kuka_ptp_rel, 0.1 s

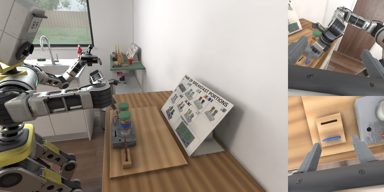R joints 93 20 -94 104 -111 92 103, 468 -48 96, 38 -14 -91, -32 -95 1, 64. L joints 41 41 -3 98 -49 89 -40, 409 184 312, -8 -99 -7, -99 7 8, 110. Torso joints 394. Base. Camera 226 -802 544, 47 77 -44, 86 -51 2

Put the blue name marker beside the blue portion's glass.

R: PTP_REL {A1 -0.04, A2 -0.29, A3 -0.01, A4 -0.22, A5 -0.03, A6 0.02, A7 0.07}
